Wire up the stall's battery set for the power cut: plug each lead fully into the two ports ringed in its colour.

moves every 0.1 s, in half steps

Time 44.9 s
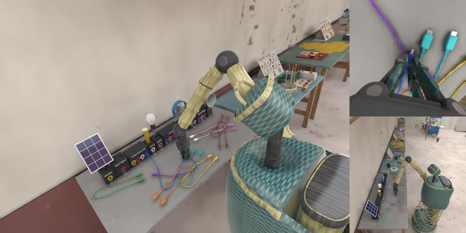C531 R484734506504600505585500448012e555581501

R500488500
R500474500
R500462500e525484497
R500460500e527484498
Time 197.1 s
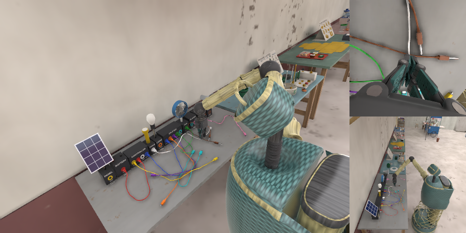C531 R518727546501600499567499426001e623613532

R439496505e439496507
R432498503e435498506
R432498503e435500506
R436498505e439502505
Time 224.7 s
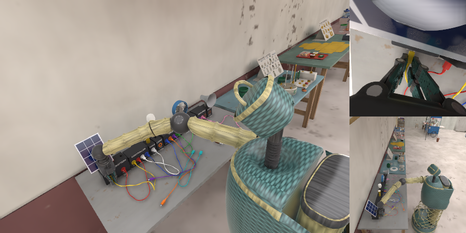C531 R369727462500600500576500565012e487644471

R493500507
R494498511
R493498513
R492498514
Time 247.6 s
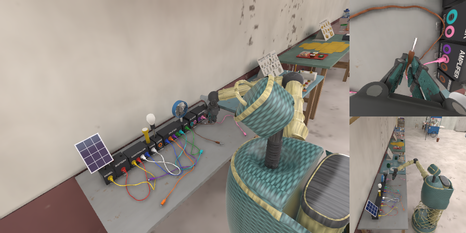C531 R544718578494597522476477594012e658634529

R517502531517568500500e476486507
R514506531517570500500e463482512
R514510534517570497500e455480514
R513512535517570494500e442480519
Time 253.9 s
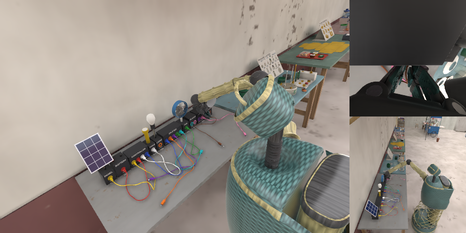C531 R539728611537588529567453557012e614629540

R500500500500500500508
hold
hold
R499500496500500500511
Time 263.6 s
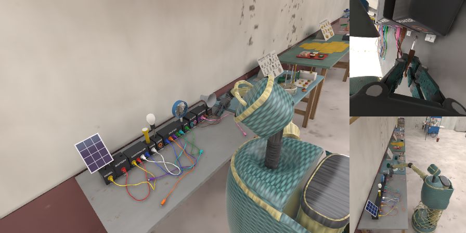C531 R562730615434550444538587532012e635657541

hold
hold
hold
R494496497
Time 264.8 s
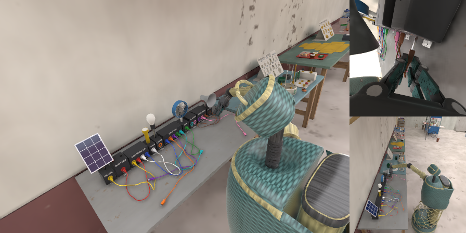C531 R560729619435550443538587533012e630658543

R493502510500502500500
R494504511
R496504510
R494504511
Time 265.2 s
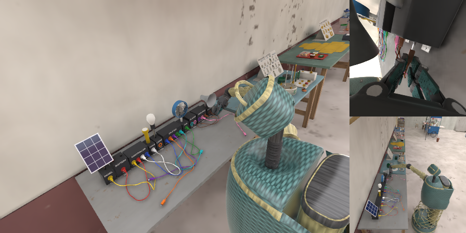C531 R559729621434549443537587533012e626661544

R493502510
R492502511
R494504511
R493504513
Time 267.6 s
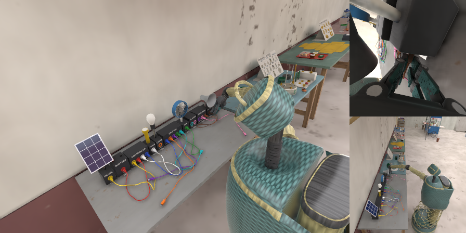C531 R556729624434549443537587533012e618665545

hold
hold
R499498499500500500500
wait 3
R499498499500500500510
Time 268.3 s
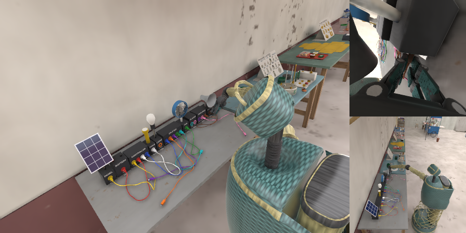C531 R556729624434549443536587532012e619664545

R499498499500500500508
hold
hold
R503496500501500499510
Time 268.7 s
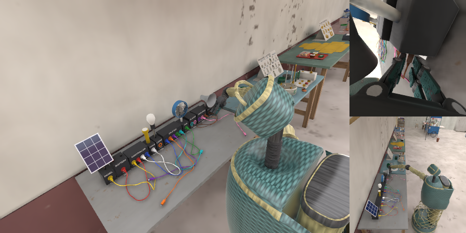C531 R555729624434549443536587532020e618665545

R520492506501502496500
R538484504501500496500
R549478481506484494500
R553478454511466491500
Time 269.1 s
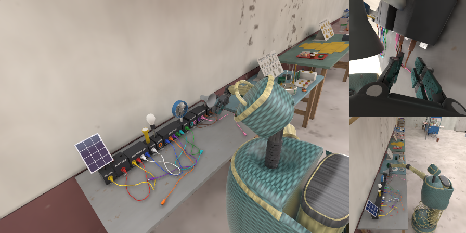C531 R564726622440553440537585538030e622661544

R545480432517450486500
R539484421523436483500
R532488422525432486500
R528488429525430489500
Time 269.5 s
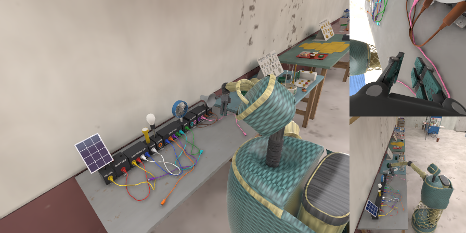C531 R573724607477569431521573565030e629645541

R525488435528430491500e530444481
R522490438530430496500
R525492440528432500500
R527494445528432503500
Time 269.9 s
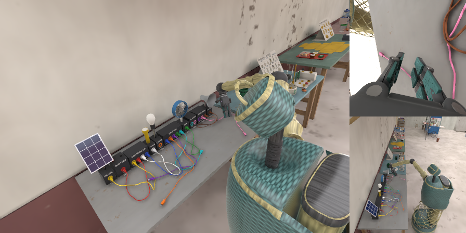C531 R579722593511583445483556581030e639632536

R527496448527430507500e572474467
R529496448524430510500e585488463
R528496449523432514500
R522494446521432518500
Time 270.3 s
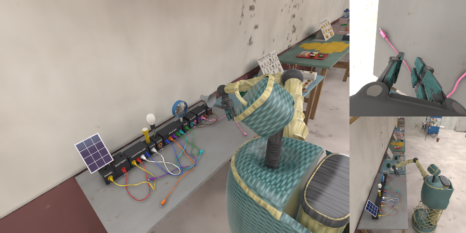C531 R585722582525593473437537569030e657629528

R521490442519434521500
R521492439514436520500e613568448
R521498445511442520500
R521504450507450518500
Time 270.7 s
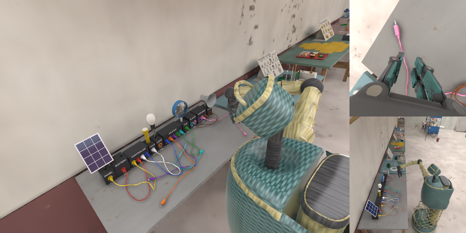C531 R590720570517598494408518535030e681642516

R520504452503454517500
R517506449502458516500
R517510446502462516500
R518514448500464514500e546626447
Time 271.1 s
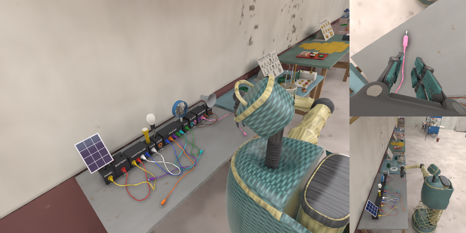C531 R593722560506600500401506508030e696671506

R518516453500472511500e532584453
R517516457499478507500e527558459
R511510474e514528477
hold
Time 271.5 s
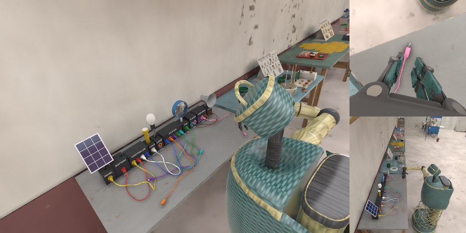C531 R597725552500600501400500492030e702685498

hold
R499498499500500500500
R500500497
R503512503
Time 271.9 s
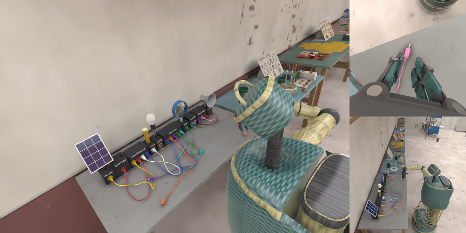C531 R597725552500600500400500492030e702685497

R507528507
R509536506
R506536503
R501532501500500500500
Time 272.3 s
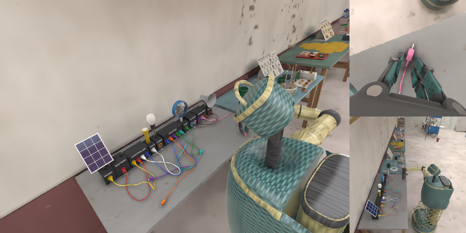C531 R598732554500600500400500492030e703687496

R499526499
R499514499
hold
hold
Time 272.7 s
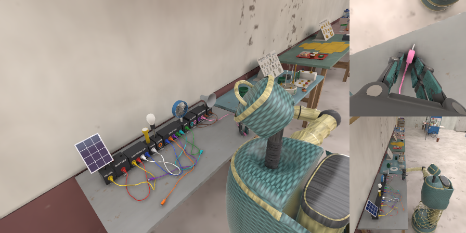C531 R598736554500600500400500492030e703687496

R499498499500500500470
hold
R500498500
hold
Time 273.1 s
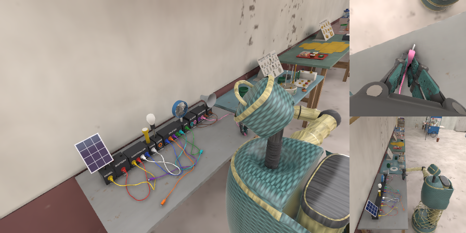C531 R598736554500600500400500492012e703687496

hold
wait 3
R496496499
R493494499
hold
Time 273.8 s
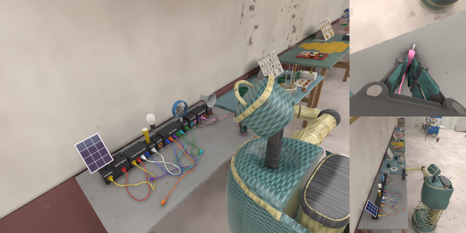C531 R597735554500600500400500492012e703686496

R497498497
hold
hold
R500488500
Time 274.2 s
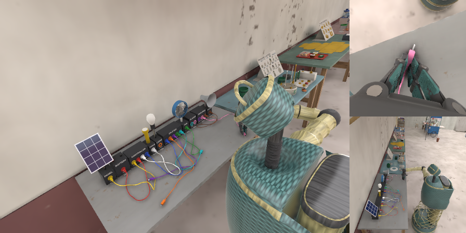C531 R597735553500600500400500492012e703686496

R503476500
R501464499
R500460500
R499474499
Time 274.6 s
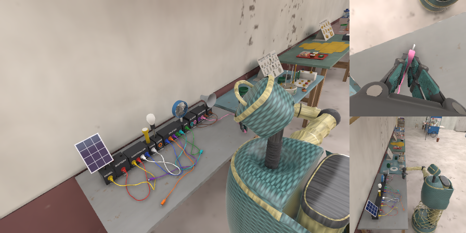C531 R598728554500600500400500492012e703686497

hold
hold
R500500500
R497496500500502500500
R489482503500508500500
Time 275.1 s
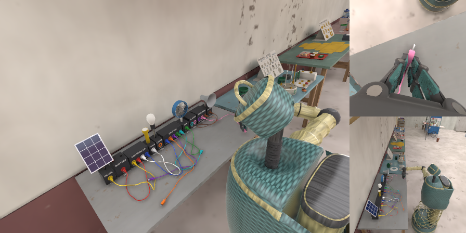C531 R598727554500600500400500493012e702685497

R476462507500520500500
R459440513501540499500
R445426519500556500500
R434426522501568501500
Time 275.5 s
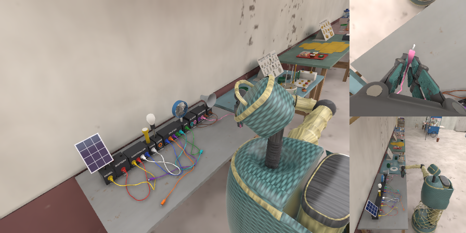C531 R589716557500600500402500521012e697670505

R431436522501574501500
R429452523501576501500
R429466526501576501500
R429482526501576501500
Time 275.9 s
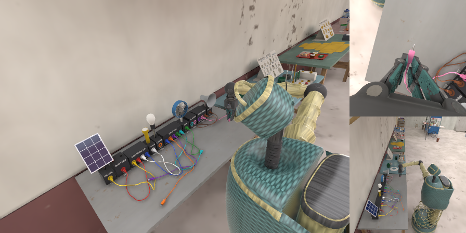C531 R574704562501600500429500571012e684647515

R429492526501576501500
R427500526501576501500
R427508526501576501500
R431516524501576501500
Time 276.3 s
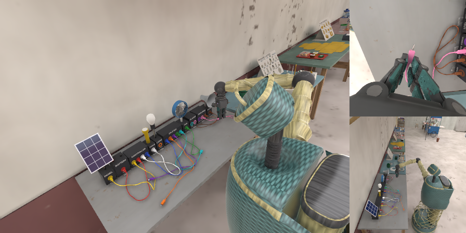C531 R558704568501600500480500598012e667630522

R432524526501576501500e427464529
R429536526501576501500
R429546526501576501500
R428556530501576501500e411482530
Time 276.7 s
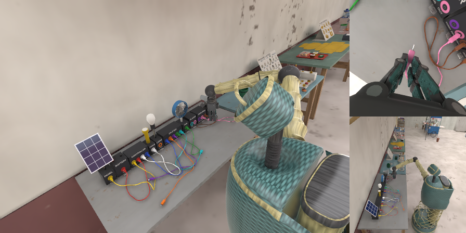C531 R542712574501600500537500593012e648622529

R424560534501574501500e404494532
R424560543501560501500e400500530
R427554549503542503500e405508527
R445538538503522503500e429512520
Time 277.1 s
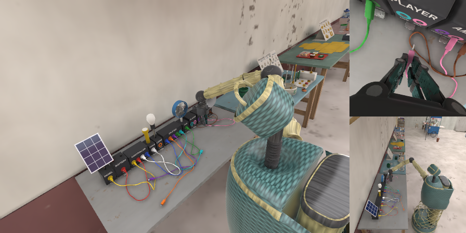C531 R527723581501600499572500569012e626621535

R466524526e458512512
R487510513e483508506
Re497504503
hold
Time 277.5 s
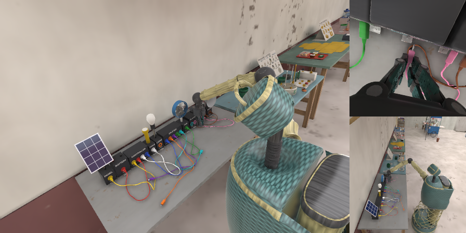C531 R521728586500600500576500565012e620623537

hold
hold
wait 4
R499498501
R496498504
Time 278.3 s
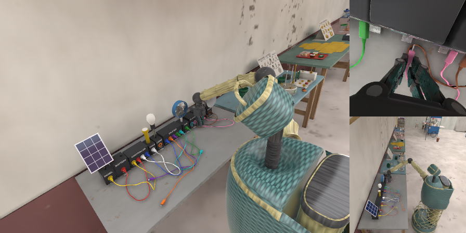C531 R521728586500600500576500565012e620623537

R493496507
R492496509
R493498507
R493500507
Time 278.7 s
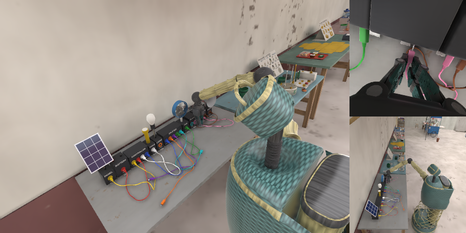C531 R519727588500600500576500565012e618623537

R493500507
R490500507
R490498510
R492496511
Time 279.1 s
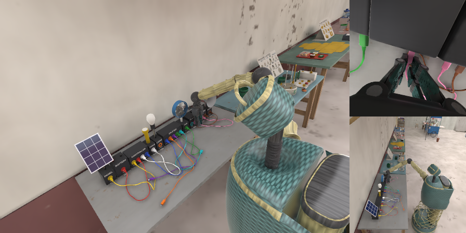C531 R518728590500600500576500565012e616623538

R492498511
R492498511
R489498514
R486498517
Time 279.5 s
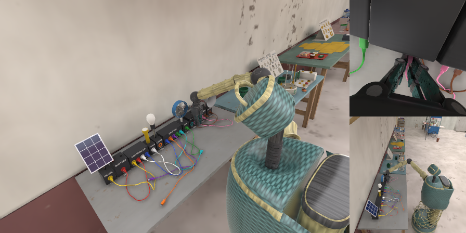C531 R517727591501600499576500565012e614624538

R485498518
R486498517e492506503
R485498521e490508504
R499500501501500501500e503492497
